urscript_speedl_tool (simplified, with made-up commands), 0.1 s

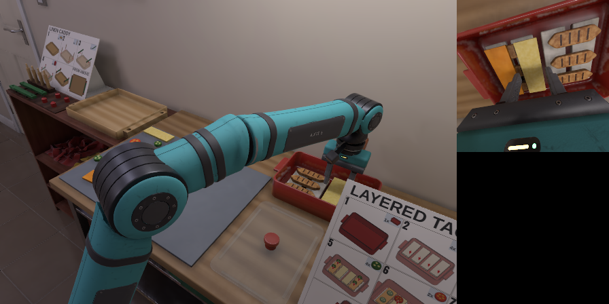R 331 552 653, 0 100 0, -83 0 56, 49. Camera 620, 2 57 82, 100 -3 0

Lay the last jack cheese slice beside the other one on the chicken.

speedl(in_tool([0.010, 0.218, -0.081, 0.00, 0.00, -0.17]), a=5)
rq_move(141)
